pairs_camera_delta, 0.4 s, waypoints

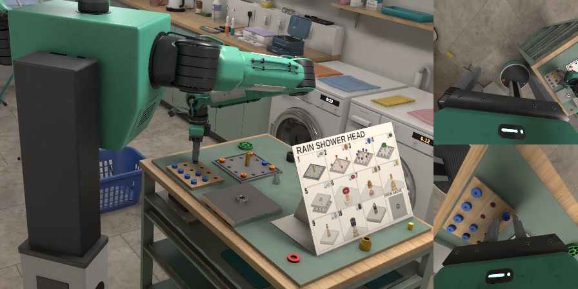R -73 35 1823, -7 91 40, 6 -40 91, 31. L -437 -393 1859, -7 91 41, 96 17 -22, 110. Base. Camera 837, 7 -91 -41

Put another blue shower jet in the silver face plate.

R: position x=-2 y=+15 z=+7 rotation rx=+0.1 ry=-0.1 rz=+0.1 | L: position x=-1 y=+0 z=+0 rotation rx=+0.0 ry=+0.0 rz=+0.1 | base forward=+0 left=+0 turn_left=+0.0
